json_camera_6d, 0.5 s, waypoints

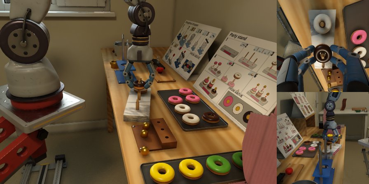R 4 -34 821, -2 91 41, 100 5 -6, 39, tips 18 -28 146, 18 27 146, -18 27 146, -18 -27 146. Base. Camera 402, 2 -91 -41
{"arm": {"position": [0.004, -0.034, 0.821], "rotation": [0.072, -0.403, 0.912, 0.997, 0.047, -0.057], "gripper": 0.039, "thumb": [0.018, -0.028, 0.146], "index": [0.018, 0.027, 0.146], "middle": [-0.018, 0.027, 0.146], "ring": [-0.018, -0.027, 0.146]}, "base": [0.000, 0.000, 0.000]}

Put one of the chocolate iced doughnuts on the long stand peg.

{"arm": {"position": [0.003, 0.013, 0.842], "rotation": [0.071, -0.404, 0.912, 0.997, 0.045, -0.058], "gripper": 0.025, "thumb": [0.018, -0.027, 0.146], "index": [0.018, 0.024, 0.146], "middle": [-0.018, 0.025, 0.146], "ring": [-0.018, -0.025, 0.146]}, "base": [0.000, 0.000, -0.001]}
